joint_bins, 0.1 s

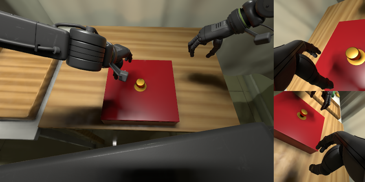R joints 116 85 -111 121 113 -64 -34, 404 -283 1051, -2 -4 -100, 41 91 -4, 39, tips 12 14 104, 20 65 106, 5 65 105, -8 34 55, -18 33 50. L joints 114 29 -111 134 56 -61 81, 403 -6 1031, 8 3 -100, -81 59 -5, 70, tips 12 2 105, 20 -81 105, 5 -80 105, -9 -34 55, -18 -33 50. Torso joints 738. Base. Head -9 62. Camera 117 -12 1389, 46 -7 -88, -16 -99 0

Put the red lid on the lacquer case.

done
